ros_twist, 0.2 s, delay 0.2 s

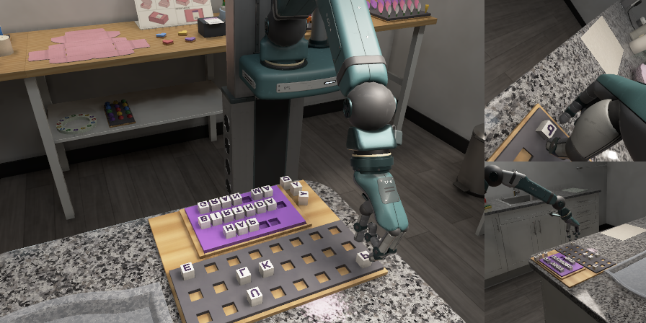R 718 -121 58, -16 -17 -97, 98 8 -18, 14, tips 15 26 124, 15 67 125, 6 44 74. Base. Camera 1143 -484 561, -80 26 -54, 31 95 0

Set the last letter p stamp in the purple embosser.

twist: {linear: {x: 0.003, y: 0.001, z: -0.065}, angular: {x: -0.01, y: 0.01, z: -0.05}}
gripper: {position: 0.015}
thumb: {thumb_x: 0.000, thumb_y: 0.000, thumb_z: 0.000}
index: {index_x: 0.000, index_y: 0.000, index_z: 0.000}
middle: {middle_x: 0.000, middle_y: 0.000, middle_z: 0.000}
cmd_vel: {linear: {x: 0.000, y: 0.000}, angular: {z: 0.00}}
